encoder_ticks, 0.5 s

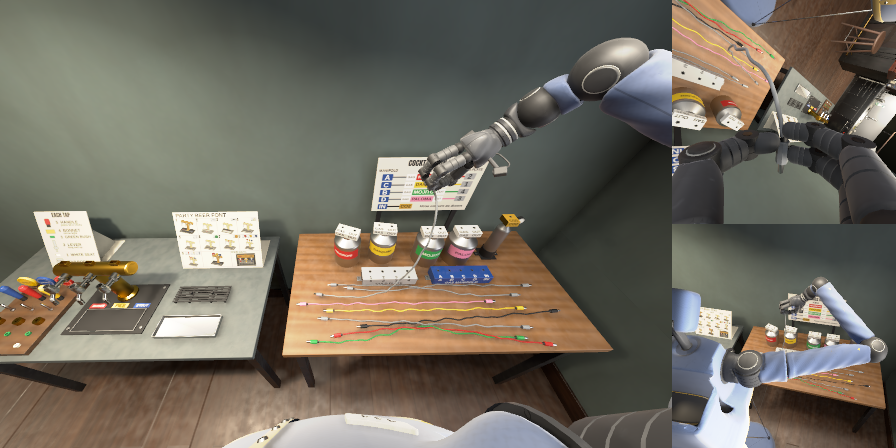R joints 91 76 -73 120 -67 36 36, 620 -295 628, 3 70 -71, -41 66 63, 4, tips 0 -16 159, 15 7 162, -15 14 161. Torso joints 932. Base. Camera 137 -16 971, 72 -5 -70, -8 -100 -1
3087,2907,1220,3413,1283,2463,2456,4,0,-16,159,15,7,162,-15,14,161,932,0,0,2048

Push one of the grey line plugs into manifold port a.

3036,2947,1191,3371,1225,2432,2531,0,0,1,149,15,-9,152,-15,-1,153,932,0,0,2048
